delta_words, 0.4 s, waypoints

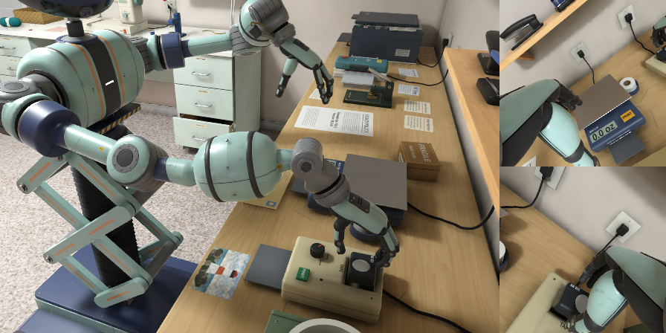R 211 506 527, 5 100 -2, 95 -6 -30, 54, tips 14 11 124, 21 79 125, 4 79 125, -12 80 122. L 131 340 896, 0 100 0, -94 0 34, 96, tips 15 12 123, 21 -106 124, 4 -106 125, -13 -107 122. Camera 602, 0 52 85, 100 0 0

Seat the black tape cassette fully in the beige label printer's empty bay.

R left 25 down 8 away 2 tipaway 1 tipleft 4 open 1t501501500i500502500m500502500r500502500 L near 1
